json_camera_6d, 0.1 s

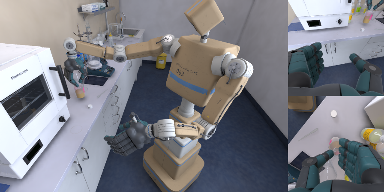R -492 -111 1096, -7 83 56, -77 32 -56, 15, tips 0 -21 179, 43 20 183, 14 20 183, -14 20 183, -43 20 183. L -131 200 757, -85 23 47, 29 -54 79, 92, tips 0 61 180, 43 -57 184, 14 -57 184, -14 -57 184, -43 -57 184. Camera 726, 4 -81 -58
{"right": {"position": [-0.492, -0.111, 1.096], "rotation": [0.637, 0.466, -0.614, -0.768, 0.316, -0.557], "gripper": 0.015, "thumb": [0.000, -0.021, 0.179], "index": [0.043, 0.020, 0.183], "middle": [0.014, 0.020, 0.183], "ring": [-0.014, 0.020, 0.183], "little": [-0.043, 0.020, 0.183]}, "left": {"position": [-0.131, 0.200, 0.757], "rotation": [-0.438, -0.807, -0.396, 0.292, -0.544, 0.786], "gripper": 0.092, "thumb": [0.000, 0.061, 0.180], "index": [0.043, -0.057, 0.184], "middle": [0.014, -0.057, 0.184], "ring": [-0.014, -0.057, 0.184], "little": [-0.043, -0.057, 0.184]}}

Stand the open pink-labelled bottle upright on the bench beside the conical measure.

{"right": {"position": [-0.493, -0.111, 1.108], "rotation": [0.575, 0.501, -0.646, -0.817, 0.304, -0.491], "gripper": 0.000, "thumb": [0.000, 0.003, 0.169], "index": [0.043, 0.009, 0.179], "middle": [0.014, 0.008, 0.179], "ring": [-0.014, 0.008, 0.179], "little": [-0.043, 0.009, 0.179]}, "left": {"position": [-0.131, 0.200, 0.757], "rotation": [-0.437, -0.807, -0.397, 0.292, -0.545, 0.786], "gripper": 0.092, "thumb": [0.000, 0.062, 0.181], "index": [0.043, -0.058, 0.184], "middle": [0.014, -0.058, 0.184], "ring": [-0.014, -0.057, 0.183], "little": [-0.043, -0.057, 0.184]}}
